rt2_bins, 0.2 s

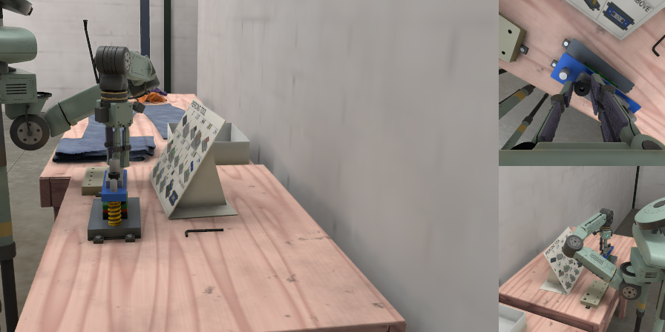R 325 -415 151, 0 0 -100, 20 -98 0, 31. Base. Camera -191 -1710 497, 56 79 -25, 82 -58 4

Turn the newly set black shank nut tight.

0 128 129 128 128 128 211 189 128 128 128
